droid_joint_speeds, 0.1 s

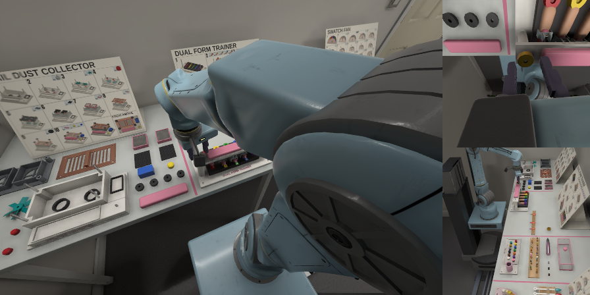R joints 29 -12 45 125 -12 76 -23, 322 115 129, -1 0 -100, 21 -98 0, 36. Torso joints 296. Base. Camera 12 154 502, 61 -25 -75, -38 -92 0

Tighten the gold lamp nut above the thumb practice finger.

[-0.48, -0.02, -0.44, 0.08, -0.07, -0.01, -1.81, 0.50, 0.000, 0.000, 0.000, 0.00]
